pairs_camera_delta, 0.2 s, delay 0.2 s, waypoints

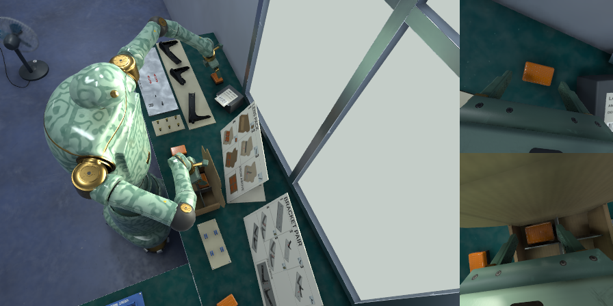R -135 104 1402, 36 29 89, 37 83 -42, 78. L -87 -491 1759, 19 34 92, 49 78 -39, 95. Base. Camera 2177, 9 -49 -87

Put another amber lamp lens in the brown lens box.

R: position x=+0 y=+0 z=+0 rotation rx=-0.3 ry=+0.0 rz=+0.4 | L: position x=+6 y=+18 z=+30 rotation rx=+0.4 ry=+0.2 rz=+0.9 | base forward=+0 left=+0 turn_left=+0.0
